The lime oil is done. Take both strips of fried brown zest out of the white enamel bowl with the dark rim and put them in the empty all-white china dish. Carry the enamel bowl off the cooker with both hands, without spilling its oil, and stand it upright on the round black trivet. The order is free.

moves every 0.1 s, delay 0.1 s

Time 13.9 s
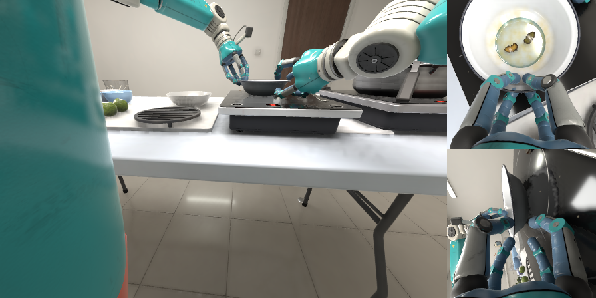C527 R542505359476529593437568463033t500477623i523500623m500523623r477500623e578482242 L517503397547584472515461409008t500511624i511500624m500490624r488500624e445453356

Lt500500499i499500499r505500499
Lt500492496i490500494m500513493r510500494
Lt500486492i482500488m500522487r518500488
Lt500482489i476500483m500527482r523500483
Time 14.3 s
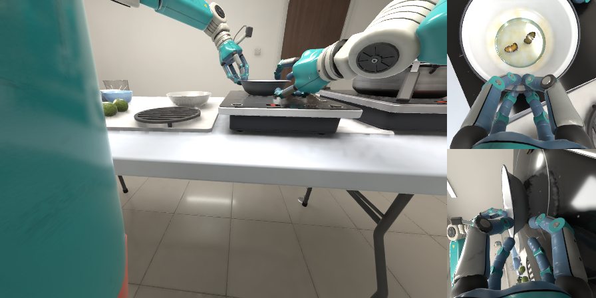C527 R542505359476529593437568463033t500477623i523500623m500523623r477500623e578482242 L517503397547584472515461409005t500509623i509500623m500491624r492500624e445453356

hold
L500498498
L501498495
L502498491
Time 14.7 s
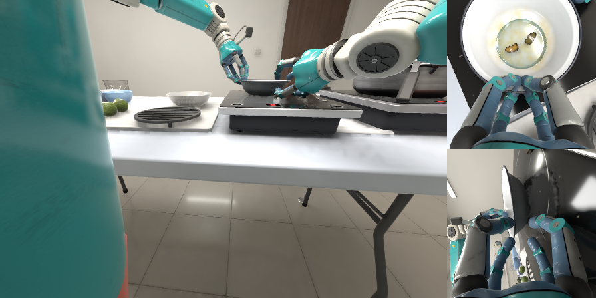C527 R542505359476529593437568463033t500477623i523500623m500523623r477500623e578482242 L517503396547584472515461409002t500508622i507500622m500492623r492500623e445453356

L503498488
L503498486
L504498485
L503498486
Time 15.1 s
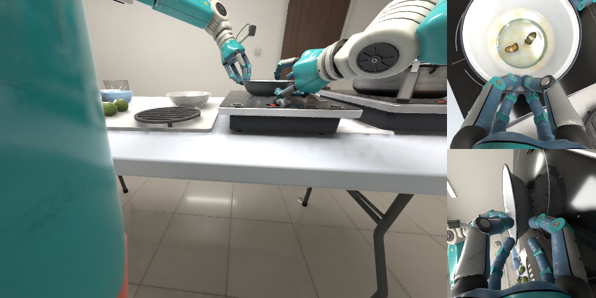C527 R542505359476529593437568463033t500477623i523500623m500523623r477500623e578482242 L518503391547584472515461409002t500508622i507500622m500492623r492500623e442452356

L502498489
L502499491
L502499493500500500500
L501498495
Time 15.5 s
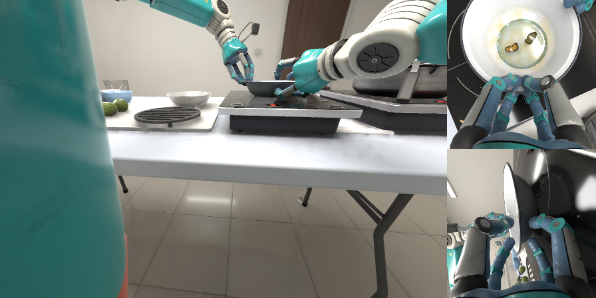C527 R542505359476529593437568463033t500477623i523500623m500523623r477500623e578482242 L520503387547584472515461409002t500508622i507500622m500492623r492500623e440451355

hold
hold
hold
Rt500504500i495500500m500495500r505500500
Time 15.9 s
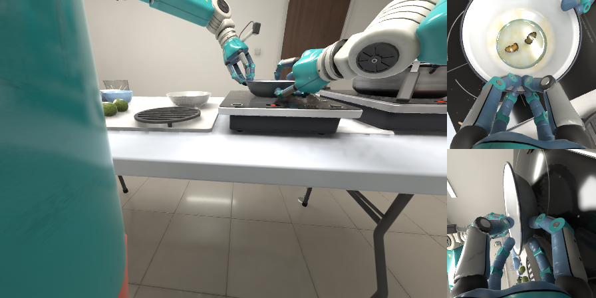C527 R542505359476529593437568463033t500477623i523500623m500523623r477500623e578482242 L520503386547584472515461409002t500508622i507500622m500492623r492500623e440451355

hold
Rt500504500i495500500m500495500r505500500
Rt500504500i500500499m500495500r505500500
Rt500504500i501500500m500495500r505500500
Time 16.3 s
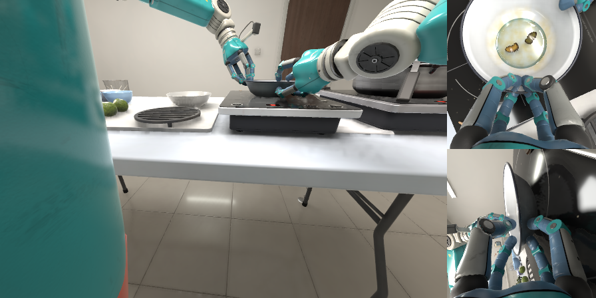C527 R542505359476529593437568463024t500481623i520500623m500519623r481500623e578482242 L520503386547584472515461409002t500508622i507500622m500492623r493500623e440451355

Rt500504500m500500499r505500500
Rt500504500m500501500r505500500
Rt500504500r505500500
Rt500504500r506500500
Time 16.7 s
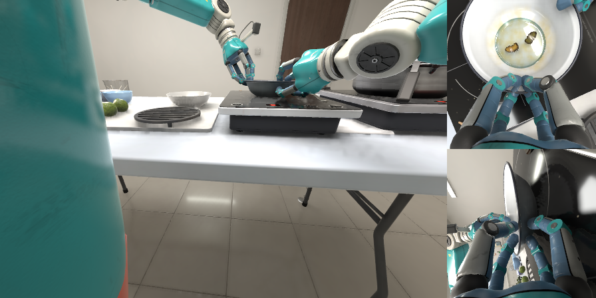C527 R542505359476529593437568463019t500486623i521500623m500518623r487500623e578482242 L520503386547584472515461409002t500508622i507500622m500492623r493500623e440451355

Rt500504500r506500500
Rt500504500r501500499
Rt500505500
Rt500503500r500500499 Li479499485m501525482
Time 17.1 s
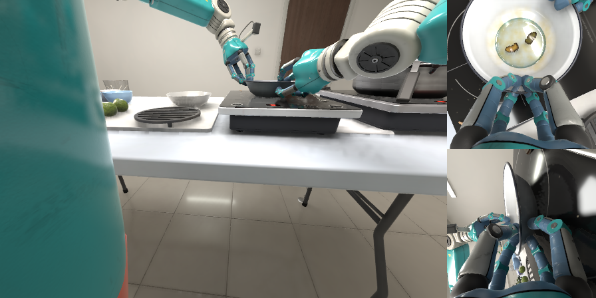C527 R542505359476529593437568463015t500490623i521500623m500519624r490500624e579482242 L520503386547584472515461409002t500508622i507500622m500492623r492500623e440451355

Rt500505496i490500496m500489495r512500494
Rt500510493i481500491m500480490r521500489
Rt500515489i476500486m500474485r526500483
R499498500i477500487
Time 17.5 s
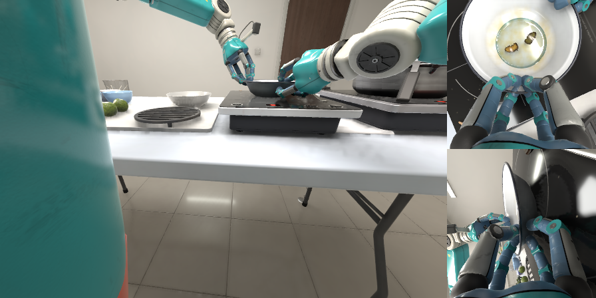C527 R542505359476529593437568462012t500492622i518500622m500518623r492500623e579482241 L520503386547584472515461409002t500508622i507500622m500492623r492500623e440451355

hold
Ri480500489
Rm500478488
hold
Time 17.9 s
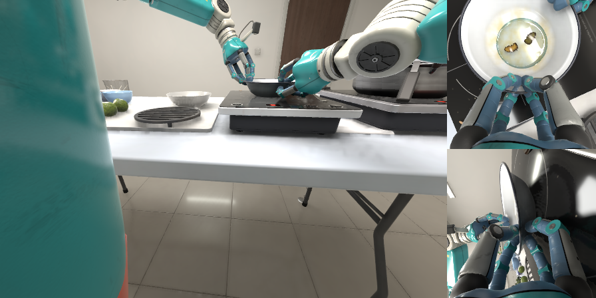C527 R542505359476530592437568462009t500492622i516500621m500515621r492500623e578482242 L520503386547584472515461409002t500508622i507500622m500492623r492500623e440450355

Li479499485m501525482r522499483
Le499505501
Le497511502
Le498513503
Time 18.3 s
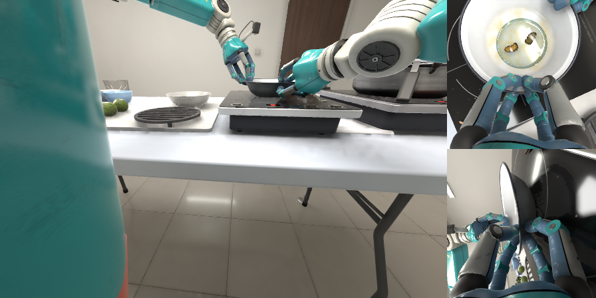C527 R542505359476530592437568462009t500492622i516500621m500514621r492500623e578481242 L520503386547584472515462409002t500508622i507500622m500492623r492500622e439451355

Le497513502
Le499514503
Le498514502
L499500499e500514503
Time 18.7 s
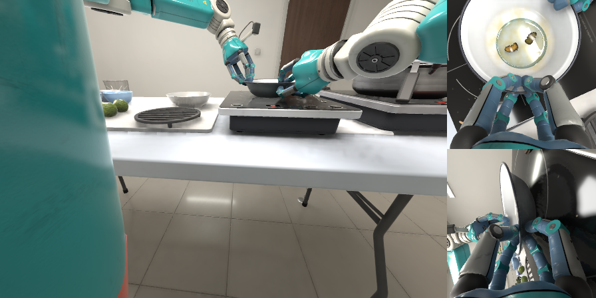C527 R542505359476530592437568462009t500492622i516500621m500515621r492500623e578482242 L520503386547584472515462409002t500508622i507500622m500492623r492500622e438457356

Le499514502
Re499504501 Le500516502
Re500504499 Le501517502
Le501517501
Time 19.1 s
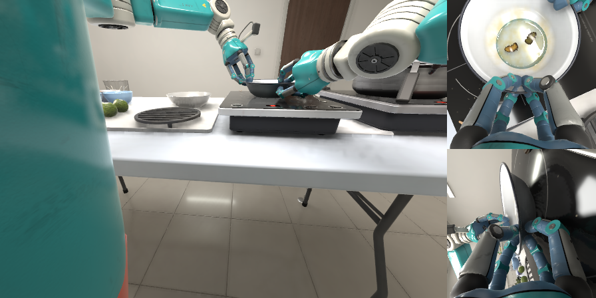C527 R542505359476530592437568462009t500492622i516500621m500515621r492500623e578482242 L520503386546584472515462409002t500508622i507500622m500492623r492500622e438463357

Le503518502
L499500499499500500500e504519502
Le504520501
Le505519501
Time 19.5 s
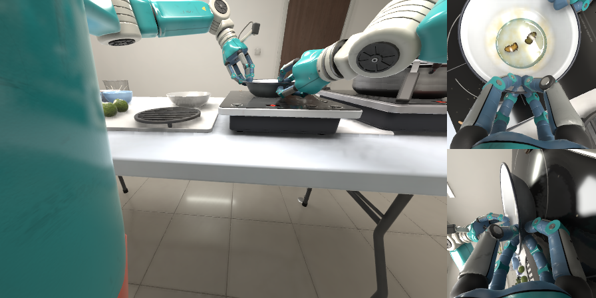C527 R542505359476530592437568462009t500492622i515500621m500515621r492500623e578481242 L520503386547584472515461409002t500508622i507500622m500492623r492500622e438471358

Lt500485491i479499486m501525483r522499484e505519500
Li479499486m501525483r522499484e507520500
R499494500 L499496499i479499486m501525483r522499484
R498490500 L498492498i479499486m501525483r522499484
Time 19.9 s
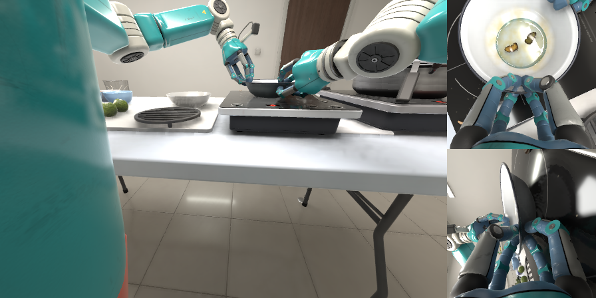C527 R542505359476530592437568462009t500492622i515500621m500515621r492500623e578481242 L520503386547584472515461409002t500508623i507500622m500492623r492500622e440479358

R494486497 L494487495500499500500i479499486m501525483r522499484
R490485494 L489487492i479499486m501525483r522499484e489498498
R484488491501498500500 L482490488500498500500i479499485m501525482r522499484
R480492488501495501500 L475493484500495500500i479499485m501525482r522499484
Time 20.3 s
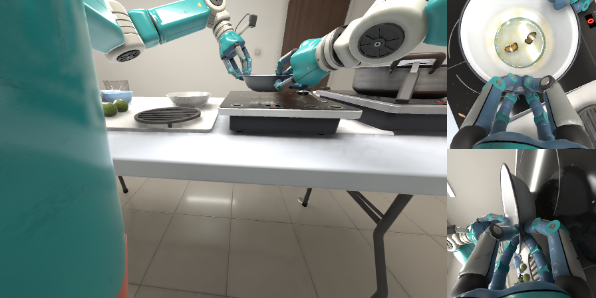C527 R539501357476530592438568461009t500492622i515500621m500515621r492500623e579480241 L516498384547584473516462409002t500508623i507500622m500492623r492500622e438478357

R476495486502494501500 L469496480500493500500i479499486m501525483r522499484e455492486
R474497484502493501500 L466498478500493500500i479499486m501525483r522499484e454487483
R475497484502493501500 L467499478499494500500i479499485m501525482r522499484e456490480
R476498485502494500500 L470499478499494500500i479499485m501525482r522499484e464503481
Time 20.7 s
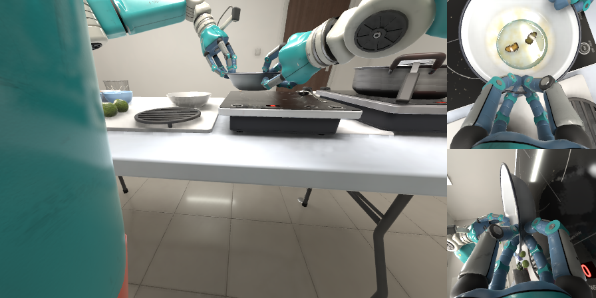C527 R528500351467530589441568456009t500492622i515500621m500515621r492500623e581480240 L503498376549584478525462411002t500508623i507500622m500492623r492500622e420474352

R476498486501494500500 L470500479499494500500i479498485m501525482r522499484e469514482
R473498485501493501500 L466500477499493500500i479498486m501525483r522499484e470521480
R471499483501492501500 L463501475499492501500i479498486m501525483r522498484
R469498483502492501500 L461499474500491500500i479498485m501525482r522498484
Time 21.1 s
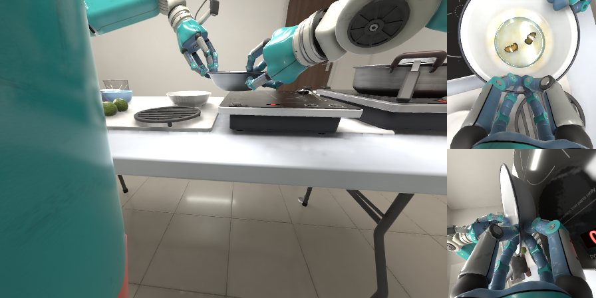C527 R517499344458530586446568450009t500492622i515500620m500515621r492500624e581481240 L490497366552584482533461414002t500508623i507500622m500492623r492500622e405478343

R468499483501492501500 L461501474500492500500i479498485m501525482r522498484
R469499483501492501500 L462501475499492501500i479498485m501525482r522498484
R469499483501492501500 L462500474499492501500i479498485m501525482r522498484
R469500483501492501500 L462501473499492500500i479498485m501525482r522498484
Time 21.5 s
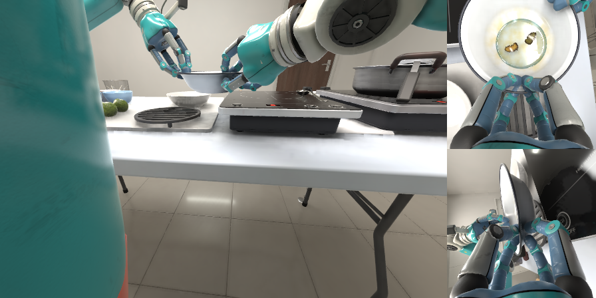C527 R503500337448530580453568444009t500492622i515500620m500515621r492500624e580480241 L474498355553584489544462419002t500508623i507500622m500492623r492500622e393491331

R470501484501492501500 L463504475499492500500i479498485m501525482r522498484e477517462
R475508486501495501500 L470510480499494500500i479498485m501525482r522498484e478509462
R481515488501498501500 L478516485i479498485m501525482r522498484e484509467
R489518493501499501500 L487520492i479498485m501525482r522498484e493514477
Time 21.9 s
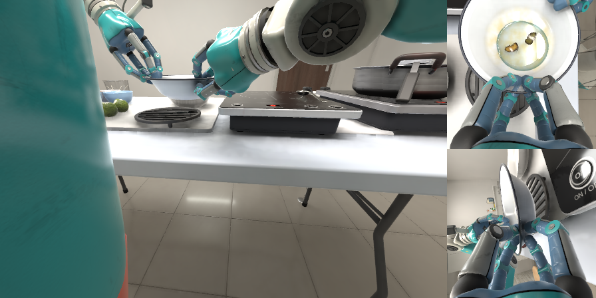C526 R491503331440530574459568439009t500492622i515500620m500515621r492500624e577482243 L460501346554584494552461424002t500508623i507500622m500492623r492500622e384499315

R495518497 L493520497500500501500i479498485m501525482r522498484
R498514499 L497516499i479498485m501525482r522498484
R500510499 L499511499i479498485m502525482r522498484
R501505500 L499506499i479498485m502525482r522498484
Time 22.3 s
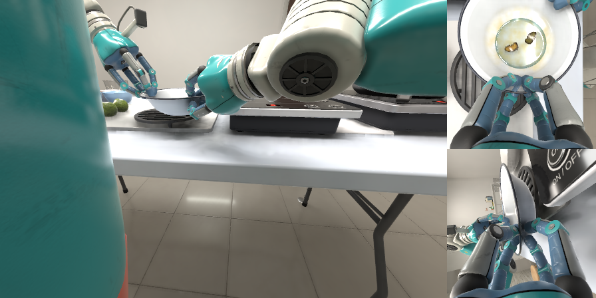C527 R488511329440530574459568439009t500492622i514500620m500515621r492500624e574490242 L457509344554584495552462424002t500508623i507500622m500492623r492500622e382504308

Li479498485m502525482r522498484
Li479498485m502525482r522498484
R500498499 Li479498485m502525482r522498484
Li479498485m502525482r522498484
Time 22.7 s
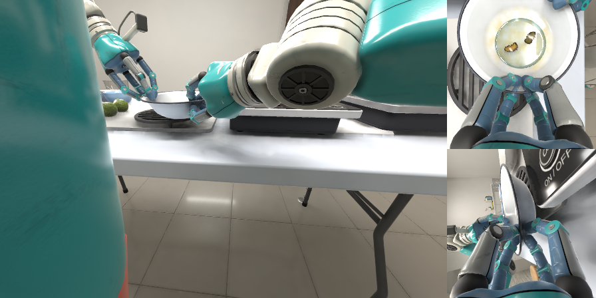C527 R488512329440530574459568439009t500492622i514500620m500515621r492500624e574491242 L457510344554584494552462424002t500508623i507500622m500492623r492500622e382505307

R500500499 L500501500i479498485m502525482r522498484
R500502500 L500504500i479498485m502525482r522498484
R500503500 L499505500i479498485m502525482r522498484
R500503499 L499504499i479498485m502525482r522498484
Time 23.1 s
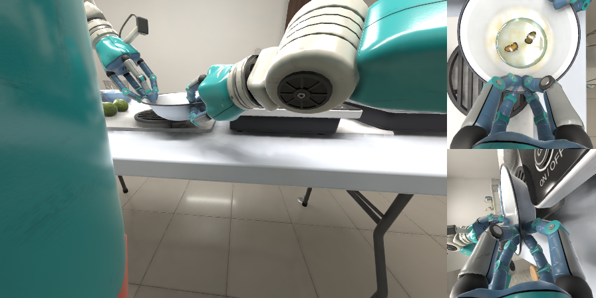C527 R488514329440530574459568439009t500492622i514500620m500515621r492500624e574492242 L457512344554584494552462424002t500508623i507500622m500492623r492500622e382505306

R500504499 L499505499i479498485m502525482r522498484
R501504500 L500505500i479498485m502525482r522498484
R500498500500500500500 L500499500i479498485m502525482r522498484
R500498500500500500500 Lt501485490i479498485m502525482r522498484
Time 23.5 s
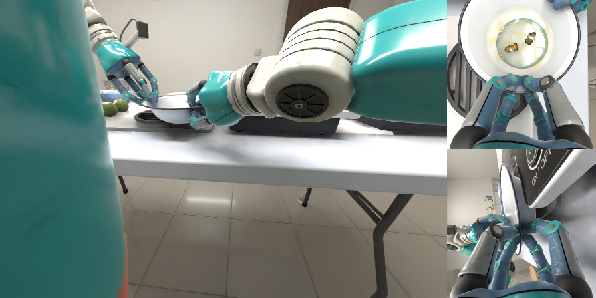C526 R488515329440530574459568439009t500492622i514500620m500514621r492500624e573493242 L457513344554584495552462423002t500508623i507500622m500492623r493500622e382506306

Lt501485490i479498485m502525482r522498484
Lt501485490i479498485m502525482r522498484
Lt501485490i479498485m502525482r522498484
Lt501485490i479498485m502525482r522498484
